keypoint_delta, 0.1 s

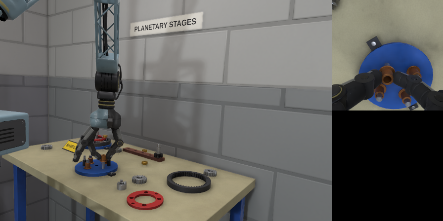R -223 279 904, -3 100 -1, -94 -4 -33, 13, tips 0 -20 175, 30 98 176, 0 17 177, -30 95 176. Base. Camera 348, 1 11 99, 100 -5 0

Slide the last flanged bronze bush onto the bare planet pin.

R500506499488500495512501504t500512495i500500500m500480492r500500500
